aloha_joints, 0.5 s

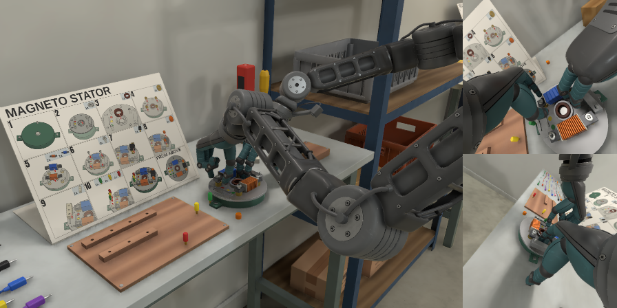R joints 72 11 -94 57 107 -41 -46, 605 65 36, 3 5 -100, 20 98 5, 86, tips 15 -4 125, 24 97 125, 7 98 125, -10 40 66. L joints 31 18 -28 86 15 -72 24, 647 177 51, 0 0 -100, -100 4 0, 17, tips 15 -24 124, 15 -69 125, 6 -43 73, -10 -40 65. Torso joints 406. Base. Camera 19 872 529, 59 -70 -41, -76 -65 1
[0.544, 0.319, -0.492, 1.499, 0.263, -1.249, 0.426, 0.18, 0.015, -0.024, 0.124, 0.015, -0.069, 0.125, 0.006, -0.043, 0.073, -0.010, -0.040, 0.065, 1.253, 0.195, -1.639, 1.001, 1.862, -0.722, -0.802, 0.90, 0.015, -0.004, 0.125, 0.024, 0.097, 0.125, 0.007, 0.098, 0.125, -0.010, 0.040, 0.066, 0.406, 0.000, 0.000, 0.000]

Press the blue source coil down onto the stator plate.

[0.565, 0.299, -0.468, 1.538, 0.303, -1.305, 0.439, 0.18, 0.015, -0.024, 0.124, 0.015, -0.069, 0.125, 0.006, -0.043, 0.074, -0.010, -0.040, 0.066, 1.253, 0.159, -1.668, 0.953, 1.849, -0.747, -0.774, 0.93, 0.015, -0.004, 0.124, 0.024, 0.097, 0.125, 0.002, 0.104, 0.127, -0.010, 0.040, 0.066, 0.405, 0.000, 0.000, 0.000]
